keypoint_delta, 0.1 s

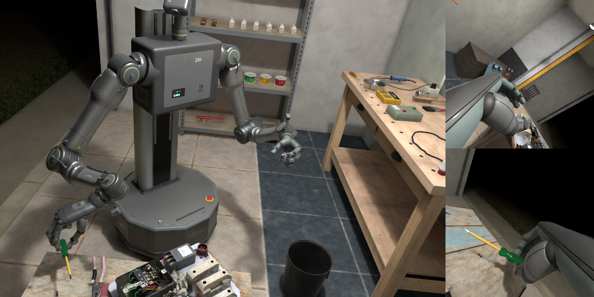R -428 913 826, -26 92 -29, -81 -38 -45, 15, tips 18 38 148, 28 70 149, 8 71 148, -12 51 66, -26 50 61. L 304 721 1201, -70 0 -72, -72 -3 70, 31, tips 18 -31 149, 28 -80 149, 8 -80 149, -12 -48 78, -25 -46 71. Camera 1015, 5 51 86, 99 -10 0

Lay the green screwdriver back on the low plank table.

R486522489525504522546523536t502521494i498487495m499489495r499500500l501499501 L500500500503500497497500503t500499500i500501500m500500500r500500499l500500500
